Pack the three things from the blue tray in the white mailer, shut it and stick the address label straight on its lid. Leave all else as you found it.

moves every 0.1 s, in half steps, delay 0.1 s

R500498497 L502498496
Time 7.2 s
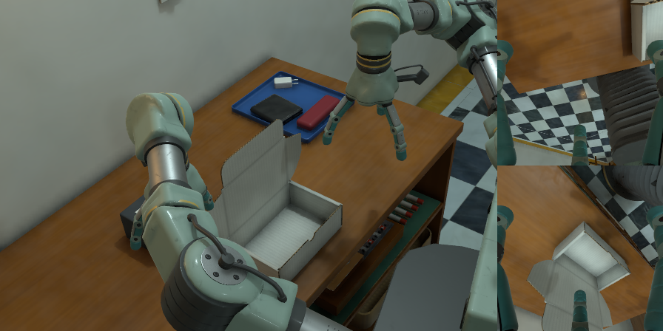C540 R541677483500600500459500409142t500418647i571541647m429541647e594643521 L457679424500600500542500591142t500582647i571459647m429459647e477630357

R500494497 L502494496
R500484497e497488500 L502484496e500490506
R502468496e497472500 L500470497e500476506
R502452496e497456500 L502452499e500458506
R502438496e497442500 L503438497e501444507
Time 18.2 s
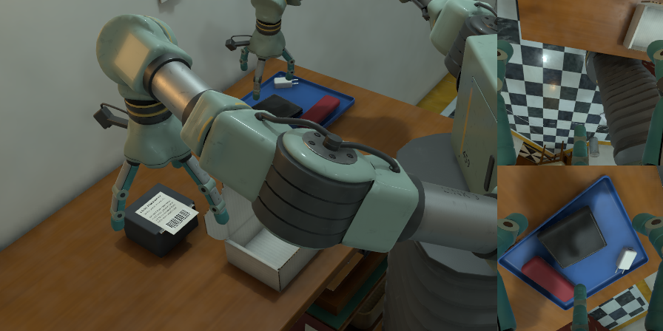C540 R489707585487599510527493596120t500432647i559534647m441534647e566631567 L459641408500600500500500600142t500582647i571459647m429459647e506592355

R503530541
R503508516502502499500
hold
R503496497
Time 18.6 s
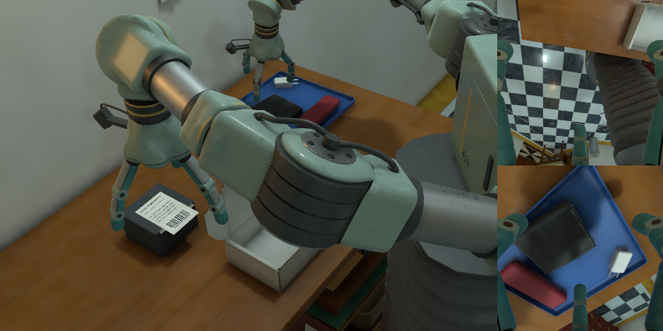C540 R490714593490599510530494595120t500432647i559534647m441534647e560632565 L459641408500600500500500600142t500582647i571459647m429459647e506592355

hold
R502500496
R506522495
R509544492
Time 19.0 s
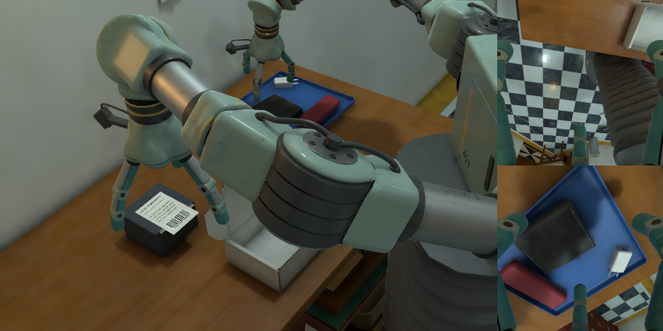C540 R490714592490599510530493595120t500432647i559534647m441534647e560632565 L459641408500600500500500600142t500582647i571459647m429459647e506592355

R509556492
R508554494
R506546495
R505540496
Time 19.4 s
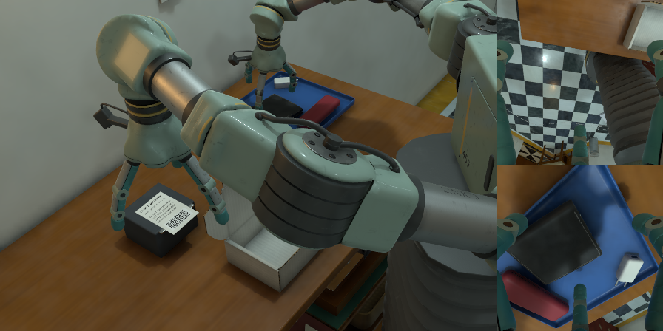C540 R491722592491599510530493595120t500432647i559534647m441534647e558635565 L459641408500600500500500600142t500582647i571459647m429459647e506592355

R505526496
R503514497
R506504500
R507502502
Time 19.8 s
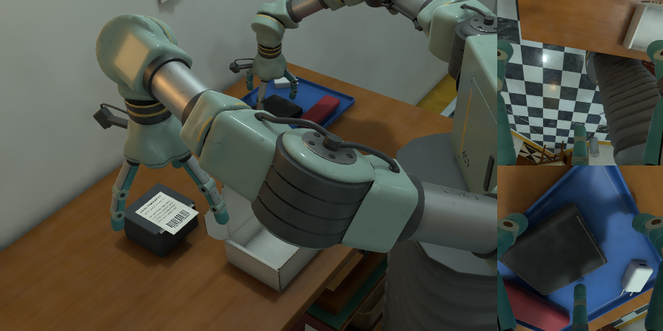C540 R491727592490599510530493595120t500432647i559534647m441534647e557637564 L459641408500600500500500600142t500582647i571459647m429459647e506592355

R510504502
R510508502
R510510502
R510514502
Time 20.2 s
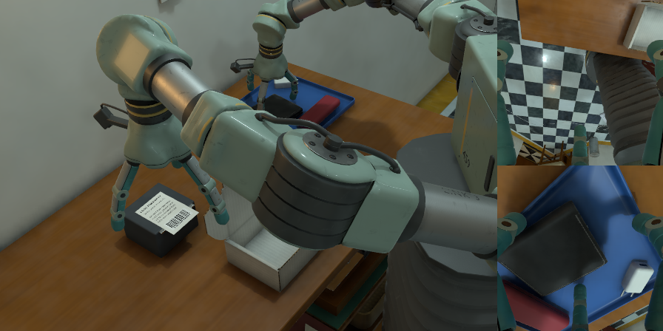C540 R491727592490599510531494595121t500430646i559534647m441534647e557637564 L459641407500600500500500600142t500582647i571459647m429459647e506592355

R511514504
R512514505503498497500t500507501i497498500m503498500
R512514505t500511501i491495500m509495500
Rt500514501
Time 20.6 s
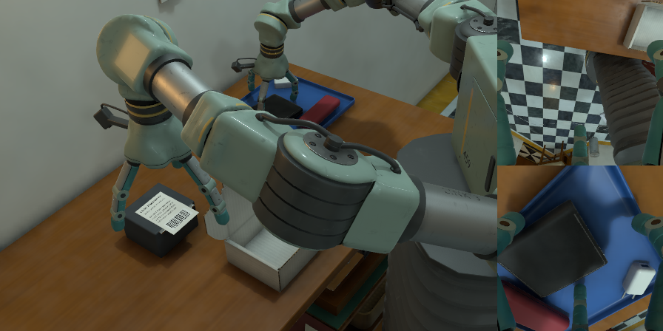C540 R492728592489599508531496595119t500430646i557533647m443533647e557637564 L459641407500600500500500600142t500582647i571459647m429459647e506592356

Rt500508501i498499500m502499500
Rt500513502i494496501m506496501
Rt500513500i488493500m512493500
Rt500512500i487492500m515491500
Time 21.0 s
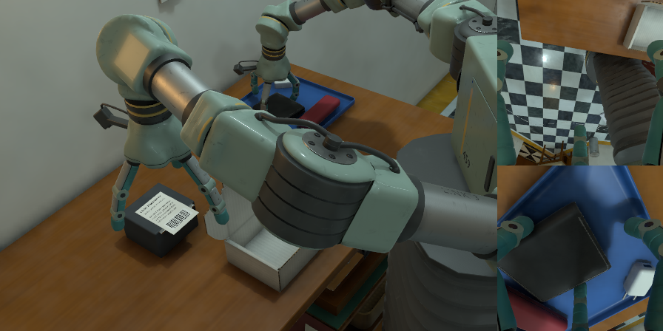C540 R493730593490599509530495595103t500439647i550529647m449530647e557638564 L459641408500600500500500600142t500582647i571459647m429459647e506593356

Rt500513499i489494499m515490499
Rt500514500i492495499m515487499
Rt500510500i499499499m508488499
Rt500508500i504502500m504490500
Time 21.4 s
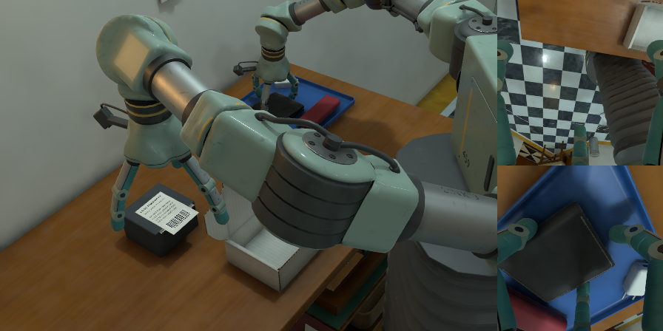C540 R493730593490599510530494595088t500442647i536521647m454532647e557638564 L459641408500600500500500600142t500582647i571459647m429459647e506592355

Rt500506500i507504501m502491500
Rt500505500i507505501m501492500
Rt500504500i506504500m501493500
Rt500503500i505503500m501494500
